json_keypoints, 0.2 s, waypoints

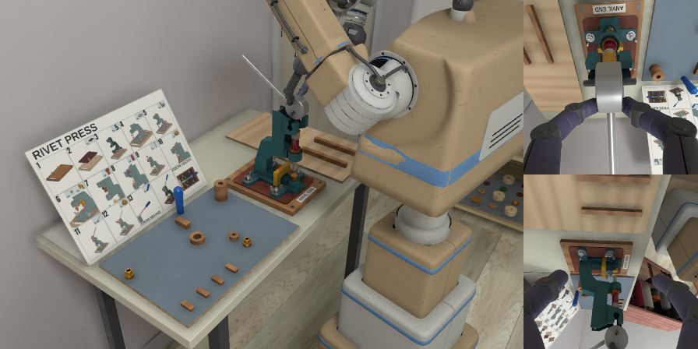R 416 -163 261, -8 45 -89, -99 -17 0, 89, tips 0 -53 146, 0 53 146. L 362 72 292, 32 4 -95, -16 99 -1, 18, tips 0 17 145, 0 -18 146. Base. Camera -429 935 853, 60 -57 -56, -69 -72 0
{"right": {"points": [425.1, -217.0, 368.3, 469.9, -154.2, 261.3, 361.9, -172.5, 261.4], "thumb": [0.0, -53.4, 145.8], "index": [0.0, 52.6, 146.5]}, "left": {"points": [323.4, 67.2, 405.9, 358.5, 90.8, 292.0, 364.6, 53.4, 292.4], "thumb": [0.0, 16.9, 145.0], "index": [0.0, -17.6, 145.9]}, "base": [0.0, 0.0, 0.000]}

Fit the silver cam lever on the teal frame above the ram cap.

{"right": {"points": [425.1, -216.9, 368.3, 470.0, -154.2, 261.3, 361.7, -172.5, 261.4], "index": [0.0, 53.0, 146.4]}, "left": {"points": [322.8, 67.1, 402.7, 359.7, 83.6, 289.1, 363.6, 60.7, 289.4], "thumb": [0.0, -11.7, 128.7], "index": [0.0, 25.9, 117.2]}, "base": [0.2, 0.0, 0.000]}
